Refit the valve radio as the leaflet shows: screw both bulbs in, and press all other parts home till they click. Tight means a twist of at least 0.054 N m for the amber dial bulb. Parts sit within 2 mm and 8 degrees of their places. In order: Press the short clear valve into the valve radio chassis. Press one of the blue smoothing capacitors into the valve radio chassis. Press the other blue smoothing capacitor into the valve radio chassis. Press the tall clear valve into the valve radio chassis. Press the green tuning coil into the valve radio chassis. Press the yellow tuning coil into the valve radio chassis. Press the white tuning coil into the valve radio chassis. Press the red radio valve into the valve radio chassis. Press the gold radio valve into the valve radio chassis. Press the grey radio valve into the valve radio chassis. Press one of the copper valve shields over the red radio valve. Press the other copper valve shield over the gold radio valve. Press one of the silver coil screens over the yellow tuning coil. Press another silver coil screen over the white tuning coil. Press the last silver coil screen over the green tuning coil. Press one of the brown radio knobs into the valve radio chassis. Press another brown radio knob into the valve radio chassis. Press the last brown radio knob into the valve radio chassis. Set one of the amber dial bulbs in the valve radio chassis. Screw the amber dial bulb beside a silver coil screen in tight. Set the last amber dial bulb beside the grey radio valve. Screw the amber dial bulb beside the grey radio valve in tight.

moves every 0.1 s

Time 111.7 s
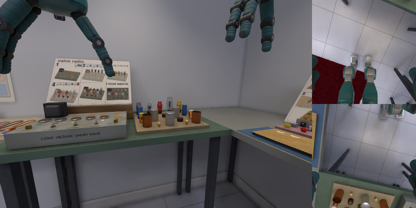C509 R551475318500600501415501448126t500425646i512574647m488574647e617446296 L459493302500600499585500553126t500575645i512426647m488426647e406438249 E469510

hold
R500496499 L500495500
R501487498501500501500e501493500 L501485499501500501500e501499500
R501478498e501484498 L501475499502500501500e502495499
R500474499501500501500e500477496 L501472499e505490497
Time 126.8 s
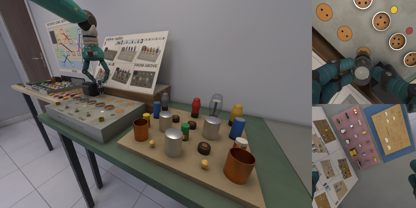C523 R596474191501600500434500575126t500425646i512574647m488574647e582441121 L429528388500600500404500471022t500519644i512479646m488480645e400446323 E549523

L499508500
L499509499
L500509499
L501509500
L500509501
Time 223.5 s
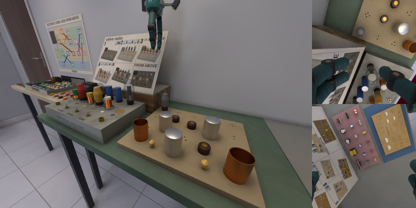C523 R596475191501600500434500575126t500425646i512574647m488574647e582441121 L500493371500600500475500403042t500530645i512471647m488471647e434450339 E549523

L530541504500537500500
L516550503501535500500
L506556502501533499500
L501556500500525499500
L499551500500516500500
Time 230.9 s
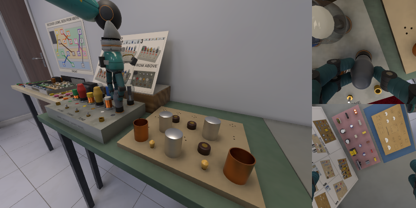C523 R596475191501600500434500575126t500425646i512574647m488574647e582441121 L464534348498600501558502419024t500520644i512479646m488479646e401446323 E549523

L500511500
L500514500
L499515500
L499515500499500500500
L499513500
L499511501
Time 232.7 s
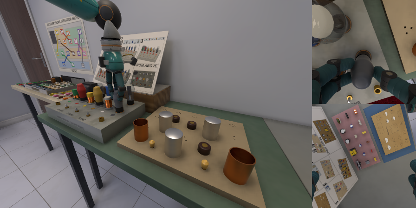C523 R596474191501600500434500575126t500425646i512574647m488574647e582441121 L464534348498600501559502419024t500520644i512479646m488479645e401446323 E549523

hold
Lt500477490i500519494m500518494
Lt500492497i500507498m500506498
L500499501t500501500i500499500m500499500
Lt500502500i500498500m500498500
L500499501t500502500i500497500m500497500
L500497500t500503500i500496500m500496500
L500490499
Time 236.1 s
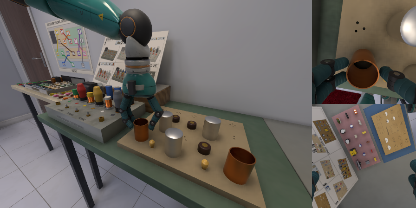C523 R596474191501600500434500575126t500425646i512574647m488574647e582441121 L488547323500600500595500468043t500531645i512470646m488470647e419461336 E549523

Lt500469488i500523493m500524493
Lt500498500i500502500m500503500
Lt500486496i500512497m500512497
Lt500475490i500521494m500522493
Lt500468485i500526491m500526490
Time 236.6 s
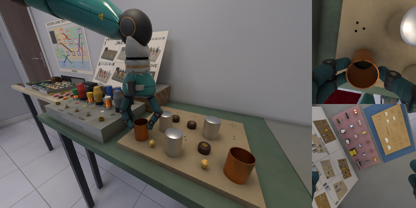C523 R596474191501600500434500575126t500425646i512574647m488574647e582441121 L488547323500600500595500468036t500526645i512473646m488473646e419461336 E549523

Li500525491m500526491
Lt500468485i500526491m500527491
hold
hold
L500490500
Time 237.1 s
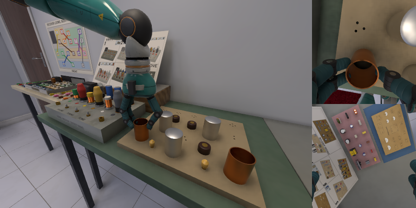C523 R596474191501600500434500575126t500425646i512574647m488574647e582441121 L488547323500600500595500468034t500525644i512474646m488474646e419461336 E549523

L500477500500499500500
L499462500500496500500
L498453501500493500500
L493451506500489500500
L485456512500487500500
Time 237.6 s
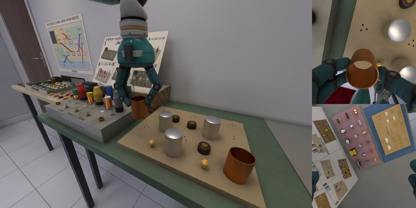C523 R596474191501600500434500575126t500425646i512574647m488574647e582441121 L486526324500600500598500478034t500525644i512474646m488474646e413451332 E549523

L475464520499485500500
L467472527499484500500
L461481532500484501500
L457489535500484501500
L457492536500484500500e477489474
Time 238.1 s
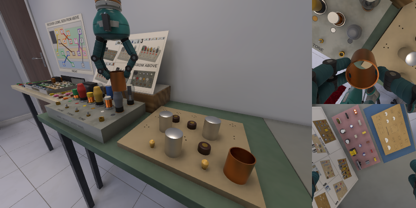C523 R596474191501600500434500575126t500425646i512574647m488574647e582441121 L470513337500600500600500504034t500525644i512474646m488474646e397441317 E549523

L456493536500484500500e482492478
L456494536500484500500e486494482
L457496535500486501500
L463499531501490501500
L470504525501494501500
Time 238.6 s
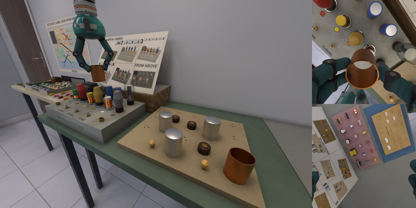C523 R596475191501600500434500575126t500425646i512574647m488574647e582441121 L446510356500600499595500533034t500525644i512474646m488474646e390438308 E549523

L482508515
L492511507
L498508502
L500503500500500500500
hold
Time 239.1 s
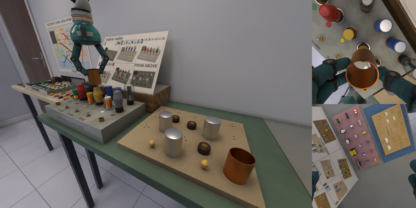C523 R596475191501600500434500575126t500425646i512574647m488574647e582441121 L439514362500600500593500536034t500525644i512474646m488474646e390438308 E549523

hold
L501503500
L501505500500500501500
L500508499
L500510499499500501500
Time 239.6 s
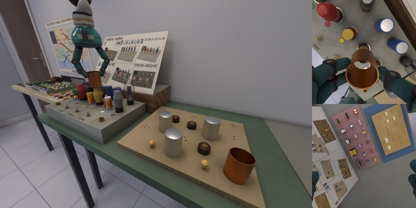C523 R596475191501600500434500575126t500425646i512574647m488574647e581441121 L439517362499600499593501536034t500525644i512474646m488474646e391438309 E549523

L500515500
L500519501
L500521500
L501522500
L500523500
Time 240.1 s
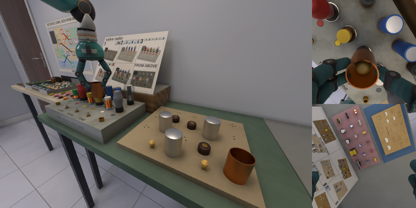C523 R596475191501600500434500575126t500425646i512574647m488574647e582441121 L439526362498600499593502536034t500525644i512474646m488474646e393439312 E549523

L500522500
L500519500
L500515500
L500511500
L500509500
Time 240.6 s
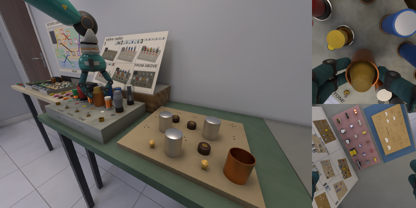C523 R596475191501600500434500575126t500425646i512574647m488574647e582441121 L439537362498600499593502536034t500525644i512474646m488474646e395441315 E549523

L500507500
L500507500
L500508500
L500509500
L500510500t500469487m500527490
L500511500t500469486
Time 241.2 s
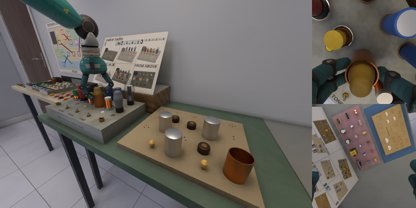C523 R596475191501600500434500575126t500425646i512574647m488574647e581441122 L440538363498600499593502536034t500525644i512473646m488473646e395442317 E549523

L500510500
L499508500
L499506500
L500504500
L500503500
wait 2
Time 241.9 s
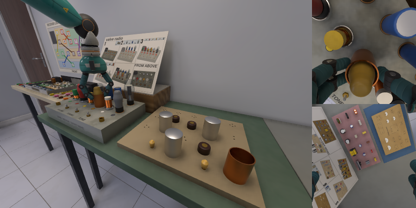C523 R596475191501600500434500575126t500425646i512574647m488574647e582441121 L440538362498600499593502536034t500525644i512473646m488474646e395442316 E549523

L500495500
L499485499
L500469500
L500456500e490494486
L499452499e490496487
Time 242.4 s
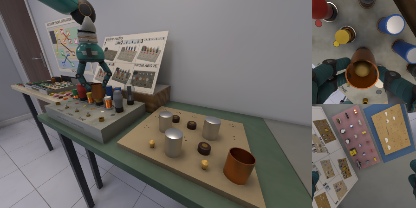C523 R596474191501600500434500575126t500425646i512574647m488574647e582441121 L439525362498600499593502536034t500525644i512473646m488474646e392439312 E549523

L498453500
L489462506
L478475512
L465487520
L456498524
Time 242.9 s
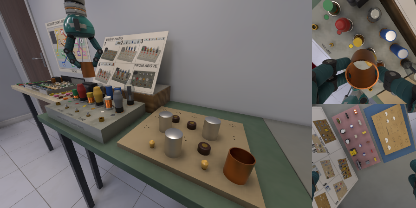C523 R596475191501600500434500575126t500425646i512574647m488574647e581441121 L433508366499600499593501536034t500525644i512473646m488474646e389437307 E549523

L457507522
L465511518
L480514512
L492515505
L498510501
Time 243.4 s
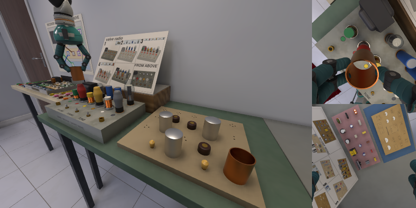C523 R596475191501600500434500575126t500425646i512574647m488574647e582441121 L415513375499600499593502536034t500525644i512473646m488474646e390437307 E549523

hold
hold
hold
L500502500501500500500
L500505501
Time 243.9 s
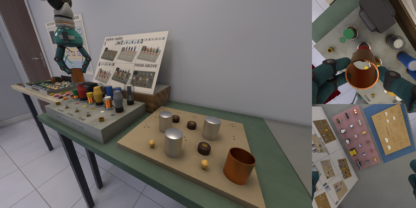C523 R596475191501600500434500575126t500425646i512574647m488574647e582441121 L415515375499600500593501536034t500525644i512473646m488474646e389437307 E549523

L500508500501500501500
L500511500
L500515500501500501500e500505503
L501518501
L501521501
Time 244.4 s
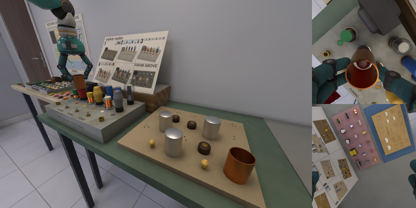C523 R596474191501600500434500575126t500425646i512574647m488574647e582441121 L415522375497600501593502536034t500525644i512473646m488474646e390439309 E549523

L500522500
L500522499
L500521500
L500519500
L500516500
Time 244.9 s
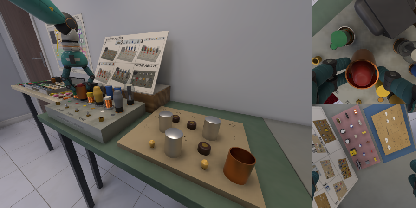C523 R596474191501600500434500575126t500425646i512574647m488574647e582441121 L415534375497600501593503536034t500525644i512473646m488474646e392441312 E549523

L500512500
L500508501
L500507500
L500507500
L500508500
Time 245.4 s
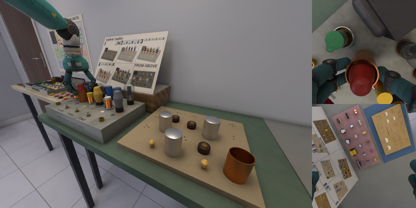C523 R596475191501600500434500575126t500425646i512574647m488574647e581441122 L415537376497600502593502536034t500525644i512473646m488473646e393442314 E549523

L500511500
L500512500
hold
L500510500
L500508500
L500506500
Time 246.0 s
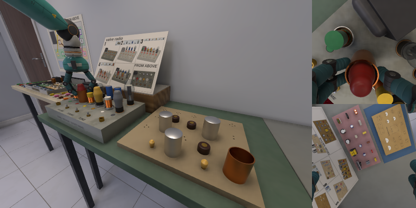C523 R596475191500600500434500575126t500425646i512574647m488574647e582441122 L415538376497600502593502536034t500525644i512473646m488473646e393442315 E549523

L500504500
hold
L500504500
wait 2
L500501500
L500499500
L500499500
